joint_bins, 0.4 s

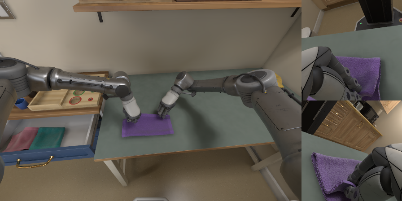R joints 75 35 -108 56 -20 77 47, 584 -77 812, -15 26 -95, -73 62 28, 0, tips 19 50 131, 23 62 136, 6 60 135, -11 55 131. L joints 77 48 -88 112 98 -64 -62, 540 118 836, 23 23 -95, 69 65 33, 1, tips 16 -37 136, 25 -54 136, 6 -55 136, -12 -53 132. Torso joints 703. Base. Head 0 46. Camera 138 0 1402, 69 0 -72, 0 -100 0

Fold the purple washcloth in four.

128 128 128 128 128 128 128 0 128 128 128 128 128 128 128 128 128 128 128 128 132 124 112 142 85 125 171 0 128 128 128 128 128 128 128 128 128 128 128 128 128 128 128 128 128 128
